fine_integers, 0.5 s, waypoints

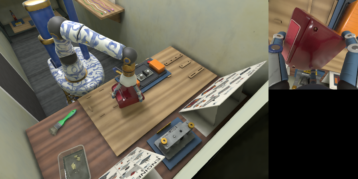R 505 139 878, -2 -8 -100, 27 96 -8, 142, tips 0 -84 145, 77 44 142, -76 43 142. Base. Camera 949 -154 1574, -49 37 -79, 63 78 -2
50450,13886,87818,-4282,-31004,1257,14210,0,-8427,14474,7666,4354,14224,-7628,4337,14227,0,0,0

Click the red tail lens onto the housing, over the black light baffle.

46381,21903,87822,6962,-30801,1221,14210,0,-8012,14631,6902,3994,14579,-6881,3931,14586,-1,0,1
